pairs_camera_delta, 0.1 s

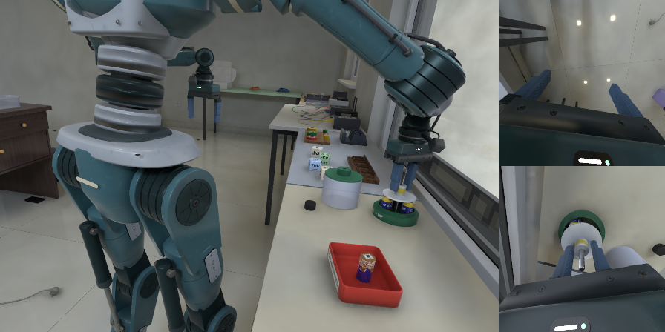R 395 51 775, -6 94 33, -94 6 -34, 33. L -170 -182 1104, -6 94 33, -85 -22 48, 110. Base. Camera 369, 6 -94 -33

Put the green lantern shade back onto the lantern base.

R: position x=-2 y=-36 z=-10 rotation rx=+0.0 ry=+0.1 rz=+0.0 grip=+23 | L: position x=+0 y=+0 z=+0 | base forward=+0 left=+0 turn_left=+0.0
